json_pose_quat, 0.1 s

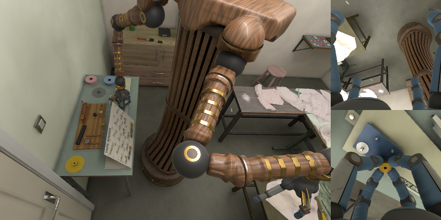R 197 -457 48, 0 0 -100, -74 -67 0, 20, tips 0 -21 178, 20 0 178, 0 18 178, -20 0 177. L 218 690 602, 0 0 -100, 94 -34 0, 195, tips 0 110 179, 110 0 179, 0 -110 179, -110 0 179. Base. Camera 734 451 1339, -48 -38 -79, -71 70 10
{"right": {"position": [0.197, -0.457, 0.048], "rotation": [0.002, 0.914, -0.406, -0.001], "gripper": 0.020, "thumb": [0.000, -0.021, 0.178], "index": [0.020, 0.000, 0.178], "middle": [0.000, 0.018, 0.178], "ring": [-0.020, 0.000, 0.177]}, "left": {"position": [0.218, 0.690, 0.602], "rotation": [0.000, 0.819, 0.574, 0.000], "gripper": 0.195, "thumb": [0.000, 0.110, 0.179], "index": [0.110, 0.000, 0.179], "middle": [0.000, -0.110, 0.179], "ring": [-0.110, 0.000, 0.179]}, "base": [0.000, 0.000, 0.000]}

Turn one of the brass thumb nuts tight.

{"right": {"position": [0.198, -0.458, 0.049], "rotation": [0.002, 0.846, -0.533, -0.002], "gripper": 0.005, "thumb": [0.000, -0.015, 0.175], "index": [0.009, 0.000, 0.173], "middle": [0.000, 0.009, 0.173], "ring": [-0.012, 0.000, 0.174]}, "left": {"position": [0.219, 0.689, 0.602]}}
